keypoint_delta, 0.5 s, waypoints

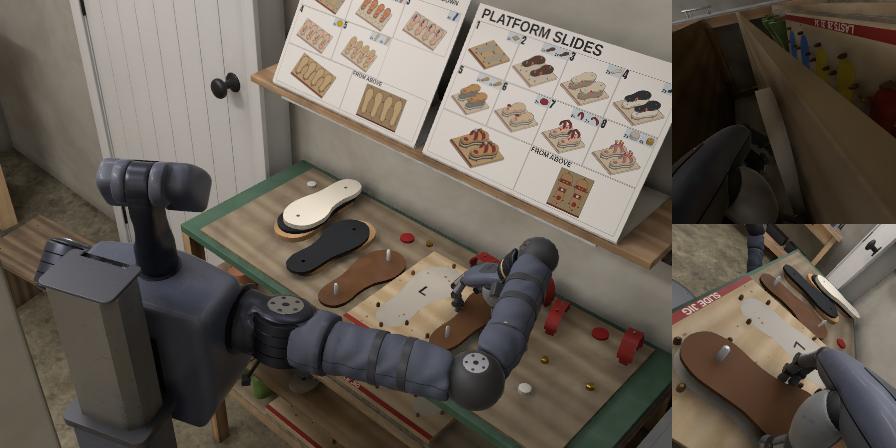R 267 1137 1241, 0 100 2, -75 -2 66, 63, tips 15 8 124, 24 83 125, 6 88 125, -10 43 56, -22 42 51. L -47 1531 1489, 67 46 58, -66 0 75, 47, tips 14 -3 125, 15 -86 126, 7 -45 62, -10 -43 56, -22 -42 51. Base. Camera 1991, -1 59 81, 100 1 0

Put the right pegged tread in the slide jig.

R499512499489500510511500491t501512500i499494499m500494499r500500500l500500500 L458486460510498489490498511t502489500i501510500m500500500r500501500l501500500
